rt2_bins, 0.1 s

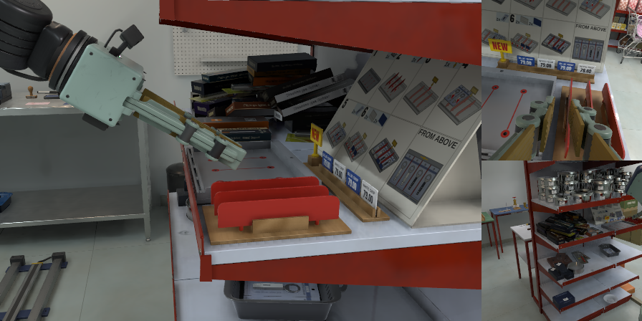R 843 -682 417, 84 1 -54, 1 -100 -1, 24. Base. Camera 745 -1328 599, 18 94 -29, 98 -18 0

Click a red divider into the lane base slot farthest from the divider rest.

0 136 124 126 128 129 128 220 128 128 128
